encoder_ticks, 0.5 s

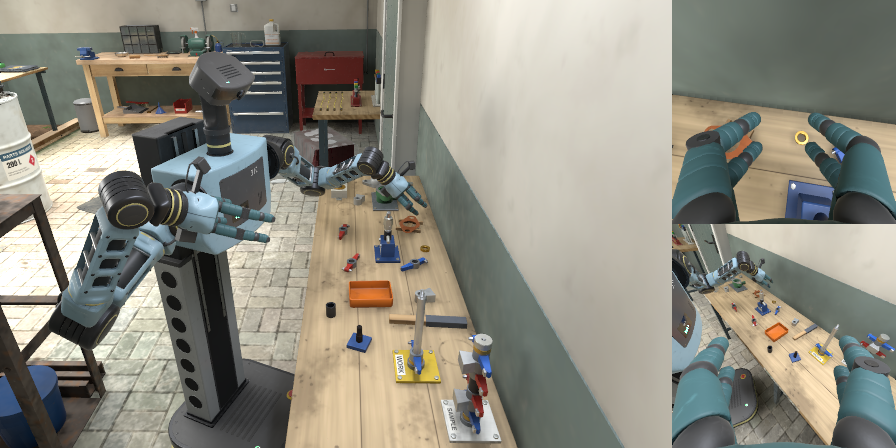R joints 2 67 54 118 -45 96 -119, 322 -297 410, 33 82 -47, 94 -33 8, 112, tips 19 -66 131, 19 66 131, -19 66 131, -19 -66 131. L joints -3 49 13 131 24 -92 136, 473 428 154, 61 36 -71, 51 -86 0, 48, tips 19 33 131, 19 -32 131, -19 -33 131, -19 32 131. Torso joints 651. Base. Camera 796 -925 800, -36 81 -46, 91 41 -1
2066,2812,2660,3391,1535,3146,692,112,19,-66,131,19,66,131,-19,66,131,-19,-66,131,2011,2607,2196,3542,2322,997,3597,48,19,33,131,19,-32,131,-19,-33,131,-19,32,131,651,0,0,2048

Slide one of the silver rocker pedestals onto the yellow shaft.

2066,2811,2660,3391,1534,3146,691,112,19,-66,131,19,66,131,-19,66,131,-19,-66,131,1813,2507,2474,3564,2229,919,3648,49,19,33,131,19,-32,131,-19,-33,131,-19,33,131,652,0,0,2048
